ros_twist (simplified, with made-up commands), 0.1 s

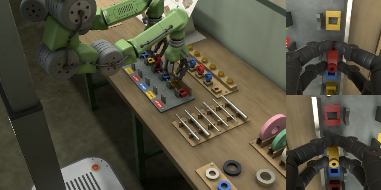R 469 -150 78, -1 0 -100, -100 0 1, 0, tips 18 -8 146, 18 6 146, -18 15 147, -18 -14 147. L 472 17 88, 0 0 -100, 100 1 0, 1, tips 18 9 144, 18 -8 145, -18 -15 147, -18 13 147. Base. Camera -182 -1154 1001, 34 68 -65, 88 -48 -4

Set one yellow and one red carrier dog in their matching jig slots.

right_twist: {linear: {x: 0.000, y: 0.000, z: 0.000}, angular: {x: 0.00, y: 0.00, z: 0.00}}
right_gripper: {position: 0.000}
right_thumb: {thumb_x: 0.000, thumb_y: 0.000, thumb_z: 0.000}
right_index: {index_x: 0.000, index_y: 0.000, index_z: 0.000}
right_middle: {middle_x: 0.000, middle_y: 0.000, middle_z: 0.000}
right_ring: {ring_x: 0.000, ring_y: 0.000, ring_z: 0.000}
left_twist: {linear: {x: 0.000, y: 0.000, z: 0.000}, angular: {x: 0.00, y: 0.00, z: 0.00}}
left_gripper: {position: 0.000}
left_thumb: {thumb_x: 0.000, thumb_y: -0.087, thumb_z: -0.045}
left_index: {index_x: 0.000, index_y: 0.128, index_z: -0.076}
left_middle: {middle_x: 0.000, middle_y: 0.120, middle_z: -0.067}
left_ring: {ring_x: 0.000, ring_y: -0.122, ring_z: -0.072}
cmd_vel: {linear: {x: 0.000, y: 0.000}, angular: {z: 0.00}}
